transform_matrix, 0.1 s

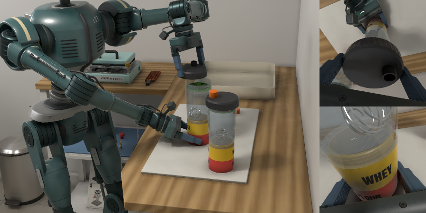R 477 219 30, 67 64 -38, 69 -72 1, 77. L 454 211 278, 26 1 -97, -2 100 1, 101. Base. Camera 1564 -962 799, -68 63 -38, 68 73 -3
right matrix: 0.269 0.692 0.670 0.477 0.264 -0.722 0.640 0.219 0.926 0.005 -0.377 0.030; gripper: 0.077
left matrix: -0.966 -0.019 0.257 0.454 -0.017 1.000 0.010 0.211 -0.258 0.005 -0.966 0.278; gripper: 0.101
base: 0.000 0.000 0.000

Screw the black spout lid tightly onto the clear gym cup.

right matrix: 0.269 0.692 0.670 0.477 0.261 -0.722 0.641 0.219 0.927 0.002 -0.375 0.030; gripper: 0.073
left matrix: -0.965 0.043 0.258 0.449 0.042 0.999 -0.006 0.222 -0.258 0.005 -0.966 0.276; gripper: 0.091
